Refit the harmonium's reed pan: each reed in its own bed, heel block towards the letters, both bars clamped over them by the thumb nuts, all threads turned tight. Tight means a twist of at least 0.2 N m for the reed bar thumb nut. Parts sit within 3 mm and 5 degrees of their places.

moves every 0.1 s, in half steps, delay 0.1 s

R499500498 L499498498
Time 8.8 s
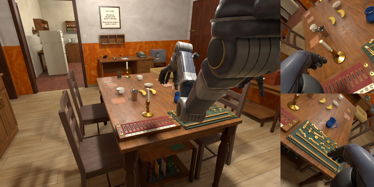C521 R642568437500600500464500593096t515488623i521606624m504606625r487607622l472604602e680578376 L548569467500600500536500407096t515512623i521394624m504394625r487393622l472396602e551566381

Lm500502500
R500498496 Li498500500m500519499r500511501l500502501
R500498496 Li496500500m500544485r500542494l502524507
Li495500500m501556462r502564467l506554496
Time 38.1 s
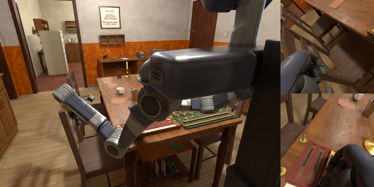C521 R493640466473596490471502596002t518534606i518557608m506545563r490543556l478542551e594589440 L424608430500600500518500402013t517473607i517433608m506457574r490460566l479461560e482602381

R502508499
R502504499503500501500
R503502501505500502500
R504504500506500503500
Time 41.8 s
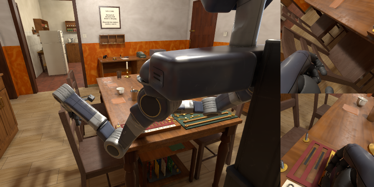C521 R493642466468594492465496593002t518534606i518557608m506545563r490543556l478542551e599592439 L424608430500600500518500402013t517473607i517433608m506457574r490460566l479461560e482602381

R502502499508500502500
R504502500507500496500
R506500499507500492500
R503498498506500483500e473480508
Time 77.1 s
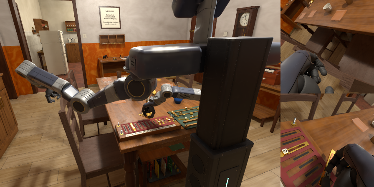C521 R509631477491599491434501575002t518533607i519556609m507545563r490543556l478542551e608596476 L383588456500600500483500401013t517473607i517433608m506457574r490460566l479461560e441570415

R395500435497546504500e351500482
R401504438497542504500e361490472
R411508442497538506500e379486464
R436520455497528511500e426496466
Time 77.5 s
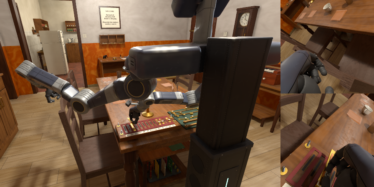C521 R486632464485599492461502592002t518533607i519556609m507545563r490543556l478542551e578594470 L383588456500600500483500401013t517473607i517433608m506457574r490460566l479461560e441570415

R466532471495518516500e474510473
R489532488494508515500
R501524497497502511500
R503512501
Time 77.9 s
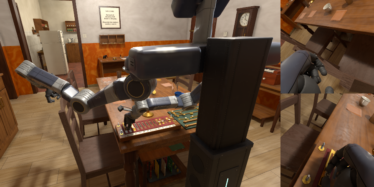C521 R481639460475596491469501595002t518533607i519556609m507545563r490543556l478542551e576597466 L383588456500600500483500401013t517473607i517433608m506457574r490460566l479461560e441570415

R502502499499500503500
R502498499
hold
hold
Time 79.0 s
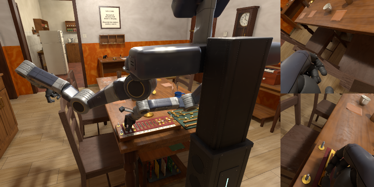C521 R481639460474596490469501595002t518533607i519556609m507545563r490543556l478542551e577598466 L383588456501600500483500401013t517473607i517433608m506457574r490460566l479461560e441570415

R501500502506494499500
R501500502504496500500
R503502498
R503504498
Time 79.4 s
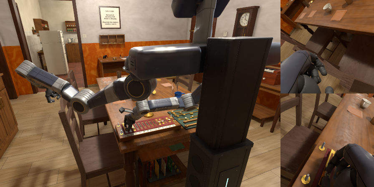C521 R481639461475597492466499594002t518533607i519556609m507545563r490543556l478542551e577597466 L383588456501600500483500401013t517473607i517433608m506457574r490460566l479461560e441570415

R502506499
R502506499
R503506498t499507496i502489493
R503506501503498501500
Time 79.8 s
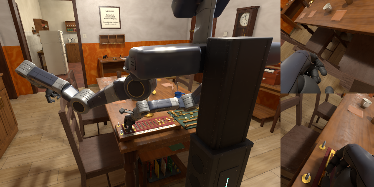C521 R481641461475597492466499594002t518533607i519556609m507545563r490543556l478542551e578598465 L383588456501600500483500401013t517473607i517433608m506457574r490460566l479461560e441570415

R504504503505500502500
R503504501506500503500
R503504498508500502500
R504502500508500498500
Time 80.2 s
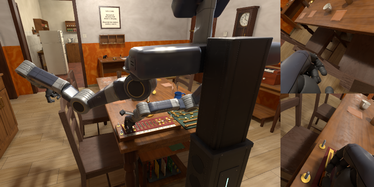C521 R481642461474596496466495594002t517534607i519556609m507545563r490543556l478542551e578599465 L383588456501600500483500401013t517473607i517433608m506457574r490460566l479461560e441570415

R504502500507500492500
R503500501508500482500
R502500499509500475500
R499502498509500472500
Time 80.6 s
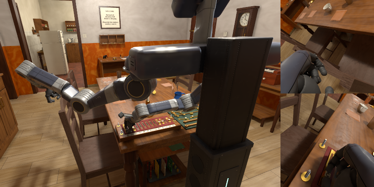C521 R482643461484599502465492593002t518533607i519556609m507545563r490543556l478542551e572596464 L383588456501600500483500401013t517473607i517433608m506457574r490460566l479461560e441570415

R498502497510500474500e449470490
R501502497507500484500
R502502499502500495500
hold
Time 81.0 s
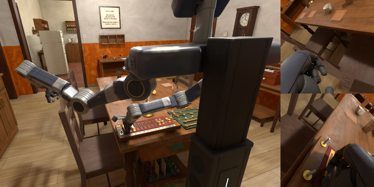C521 R482643461499600508464492593002t517534607i519556609m507545563r490543556l478542551e565591463 L383588456500600500483500401013t517473607i517433608m506457574r490460566l479461560e441570415

hold
Rt500503498i501494497
R502500499t499500500i500499500
Rt500498500i500501500
R502498499t500497500i500503500
Rt500496500i499504500
R503494498t500493500i499511499m500499503r500499502l500499501
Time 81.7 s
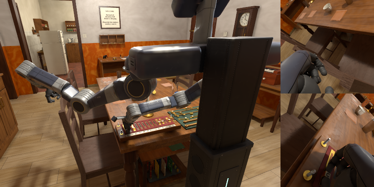C521 R482643461500600507464493593005t517532607i518558609m507545563r490543556l478542551e565591463 L383588456501600500483500401013t517473607i517433608m506457574r490460566l479461560e441570415

R503482498t500494501i499509499m500499507r500496504l501497503
R503470501498500501500t500498500m500498507r500499505l500499504
R511458503496496500500i500501500m500499507r500499503l500499503
R525452509493492499500m500500505r500501505l500499506
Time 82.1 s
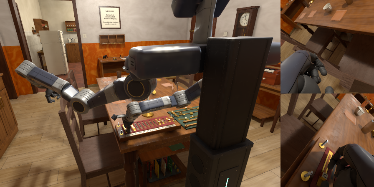C521 R482639461499600506464494593015t517526607i517568608m507543570r490541560l478540554e566591465 L383588456501600500483500401013t517473607i517433608m506457574r490460566l479461560e441570415

R554460523495484498500e557504541
R581474535497474499500e593514549
R600488540497468499500r500500502e625524540
R610498542497466499500e644534516
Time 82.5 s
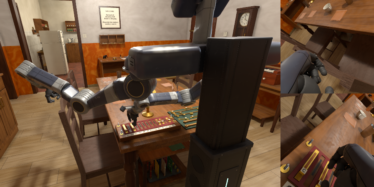C521 R493631466499600503452497588014t517527607i517567608m507544574r490541564l478539559e578592472 L383588456501600500483500401013t517473607i517433608m506457574r490460566l479461560e441570415

R609500540499466498500e647550476
R602498539499468498500r500499501l501500500e636546452
R598498540500468500500e627518461
R599500541500468500500e625490478
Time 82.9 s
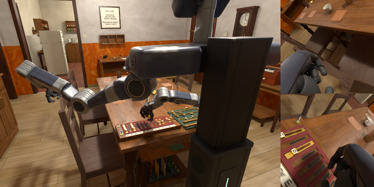C521 R519631476499600502429498570014t517527607i517567608m507544574r490541566l479539559e617602467 L383588456501600500483500401013t517473607i517433608m506457574r490460566l479461560e441570414

R604500543499468498500e623468486
R610500546499466498500e628444488
R619500548499464498500e628422488
R621500549499464498500
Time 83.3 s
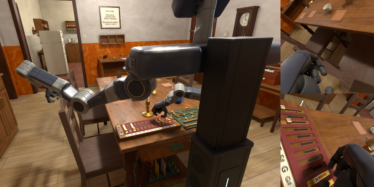C521 R542631486498600501413498549014t517527607i517567608m507544574r490540566l479539559e646591463 L383588456501600500483500401013t517473607i517433608m506457574r490460566l479461560e441570414

R621500549499462498500
R621500549498462497500
R620500550499464498500e554434474
R609504547500466500500
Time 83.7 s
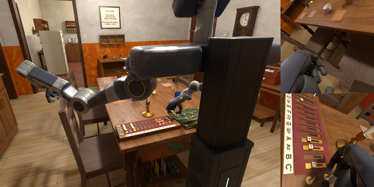C521 R568631496500600501402500522014t517527607i517567608m507544574r490540566l479539559e665572457 L383588456501600500483500401013t517473607i517433608m506457574r490460566l479461560e441570414

R593514540500470500500
R563528527499478498500
R535540513499488498500
R516536505
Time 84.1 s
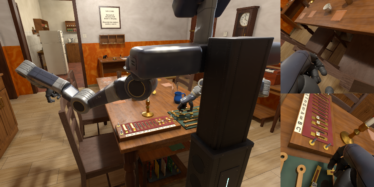C521 R585636504500600500400500503014t517527607i517567608m507544574r490540566l479539559e666573453 L384588456500600500483500401013t517473607i517433608m506457574r490460566l479461560e441570414

R504526500500498500500
R501512497
hold
hold
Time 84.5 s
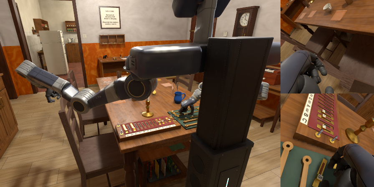C521 R586641504500600500400500501014t517527607i517567608m507544574r490540566l479539559e666575453 L383588456500600500483500401013t517473607i517433608m506457574r490460566l479461560e441570415

R502500499
hold
R502502499t500501500
R499514498
R499526498i500499500e494506506
R502530499t500503499i500497499m500500499r500500499
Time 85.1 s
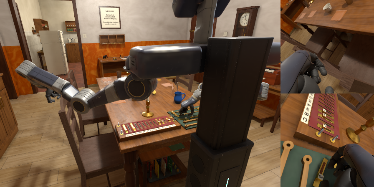C521 R586643504500600500400500502013t517527607i517567608m507544574r490540566l479539559e665576453 L383588456500600500483500401013t517473607i517433608m506457574r490460566l479461560e441570415

R502528499499500498500t500501500i500499500m500500501r499500500
R499520498t500503499i500497499m499500500r500500499
R502512499t500502500i500496500m500500501r500500501
Rt500503500
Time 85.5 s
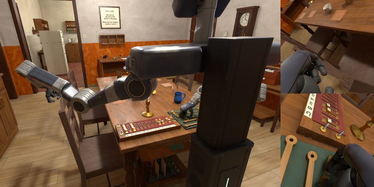C521 R586649504500600499400500502010t517530606i518565607m506544574r490540565l479539559e664578453 L383588456500600500483500401013t517473607i517433608m506457574r490460566l479461560e441570414

Rt500503501i500496501
Ri500496501
Rt500503500i500496500
Rt500498499i501495500
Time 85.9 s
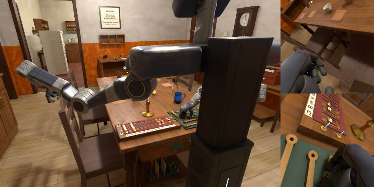C521 R586649504500600499400500502004t517533607i518560608m507544574r490540566l479539559e664578453 L383588456500600500483500401013t517473607i517433608m506457574r490460566l479461560e441570414

Ri500495500
Rt500499500i500501500
Rt500505499i500499499m500500499r500500499
Rt501509497i501496497m500500497r500500497l500500498
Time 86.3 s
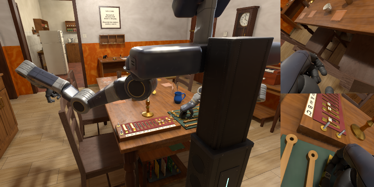C521 R586649504500600499400500502004t517531606i519556607m507544574r490540566l479539559e664578453 L383588456500600500483500401013t517473607i517433608m506457574r490460566l479461560e441570414

Rt501510496i501493496l501500497
R499496498t501508496m500500497r500500497
R499488498t501509496i502491496m500500497r500500497l501501497
R502474499m500500497r500500497
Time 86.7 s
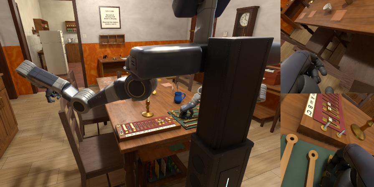C521 R586648504500600499400500502002t518534606i519557607m507544571r490540563l479539557e664578453 L383588456500600500483500401013t517473607i517433608m506457574r490460566l479461560e441570415

R502460499m500500497r500500497l500500498
R498444497m500500497r500500497l500500498
R490436494500506500500e513468507
R469444485498520501500m500500497r500501497l500501498e509472509
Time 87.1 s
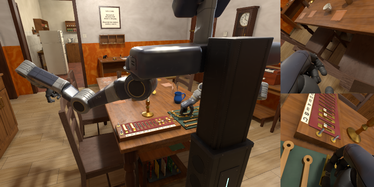C521 R586638504500600500400500502001t518534606i520557608m507544567r490540559l479539554e667573454 L383588456500600500483500401013t517473607i517433608m506457574r490460566l479461560e441570414

R446462477496534500500e502484512
R427482467494546501500e487518510
R414494461492554502500m500501498r499501499l500501499e465570494
R409496459493558504500e444598490
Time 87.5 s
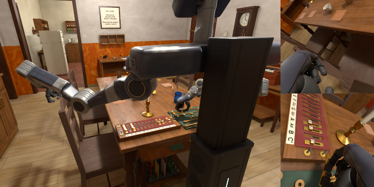C521 R572632498500600496405501530001t518534606i520557608m507544565r490541557l479540552e663578455 L383588456500600500483500401013t517473607i517433608m506457574r490460566l479461560e441570414

R407496460493562504500e426598495
R402498460494564506500i501491494r500501499l500501499
R396498457494568506500
R398502456495568507500
